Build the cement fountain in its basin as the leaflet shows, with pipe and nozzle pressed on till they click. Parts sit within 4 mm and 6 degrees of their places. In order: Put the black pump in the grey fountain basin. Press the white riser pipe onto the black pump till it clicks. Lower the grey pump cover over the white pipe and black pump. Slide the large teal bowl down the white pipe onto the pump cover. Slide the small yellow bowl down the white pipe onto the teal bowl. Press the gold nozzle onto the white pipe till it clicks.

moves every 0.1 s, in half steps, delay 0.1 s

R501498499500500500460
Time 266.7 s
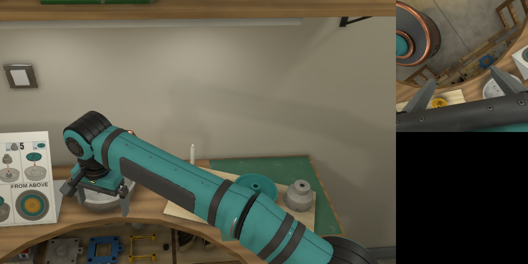C540 R446692404500600500405500531110

R511504508500500500460
R526512528503498500462
R547526555504498499500
R567536580507496499500
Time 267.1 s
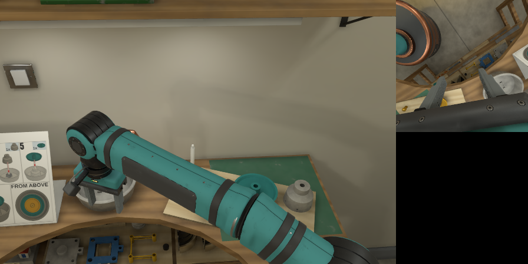C540 R448693407500600500405500531065

R579544596507496499500
R587548603507496499500
R589548606508496497500
R588550607508496497500
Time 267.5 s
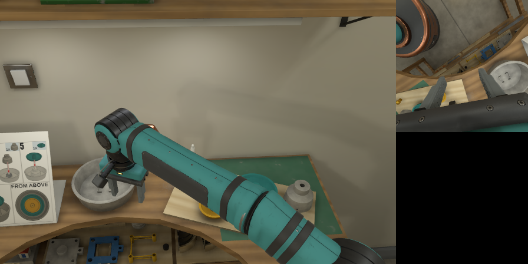C540 R461700422501600503404500529065

R588550607508496497500
R588550607508496497500
R588550607508494497500
R588550607508494497500
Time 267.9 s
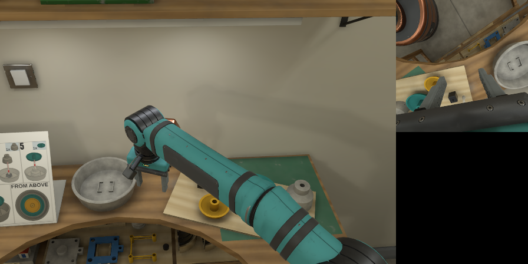C540 R475709439502600507404500526065

R588550607510496499500
R588550607510496499500
R588548607510496499500
R588548607508496497500
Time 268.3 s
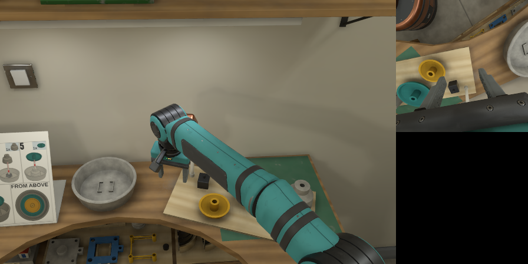C540 R489717456502599511403500524065

R588550607508496497500
R587554609508496497500
R582560602510494499500
R575572595510494499500
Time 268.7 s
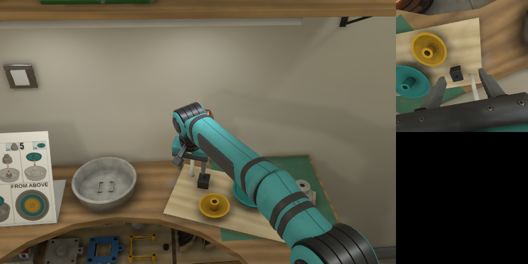C540 R503725473503599515402500521065

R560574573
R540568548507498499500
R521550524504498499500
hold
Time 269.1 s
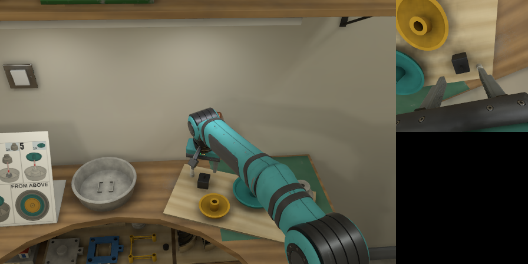C540 R512737485503598519402500519065

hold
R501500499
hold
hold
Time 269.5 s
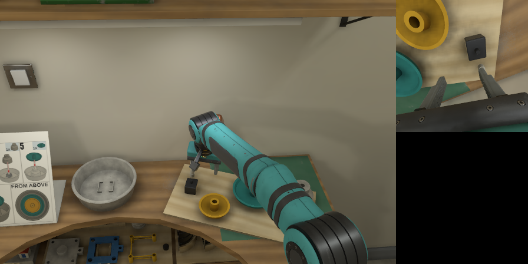C540 R512740485504598519402500518065

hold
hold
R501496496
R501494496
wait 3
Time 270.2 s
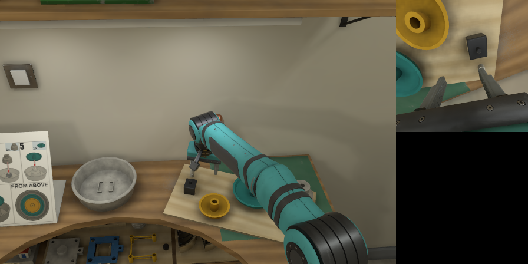C540 R512739485504598519402500518065

R500498497500502500506
R497498492500516500500
R493498487500530500500
R489496480499544501500
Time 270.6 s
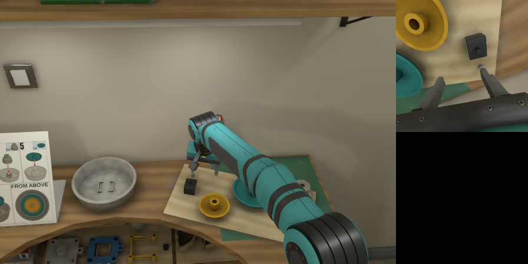C540 R512739485504598519403500522071

R487496473497548500500
R487496468496550501500
R489498463496550501500
R487498462497550503500
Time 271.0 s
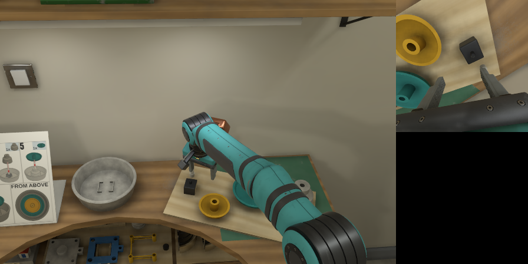C540 R510739481508598516412500547071

R487498462499550501500
R484498465499548501500
R486498469497548503500
R484498476497548503500
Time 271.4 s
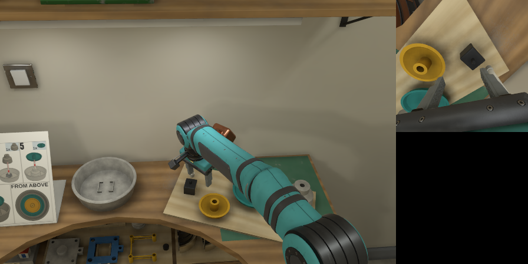C540 R508739475511599512428499570071

R484500482497550503500
R484500490497550503500
R483502497497550503500
R484502504497550503500
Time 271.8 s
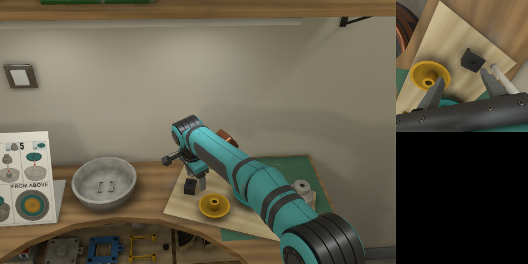C540 R505740473512599508450499587071

R482504510497550503500
R482504516499550501500
R482506518500548503500
R484508518500548503500
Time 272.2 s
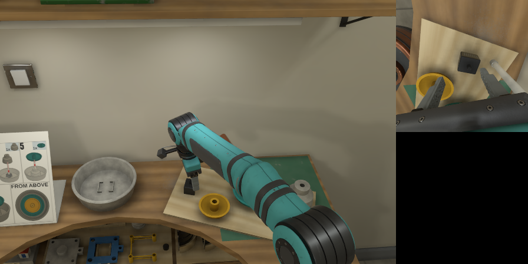C540 R502741475513599503476500597071

R486510517499548504500
R490512516499550504500
R492516511500548503500
R496530507500540503500
